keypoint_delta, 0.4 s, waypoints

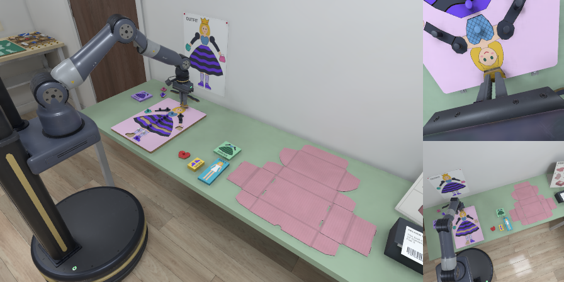R -137 719 1265, 0 100 -1, -80 0 61, 10. Base. Camera 763, 1 61 79, 100 -2 0

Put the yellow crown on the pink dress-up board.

R500506498493500507509500495 B500500500
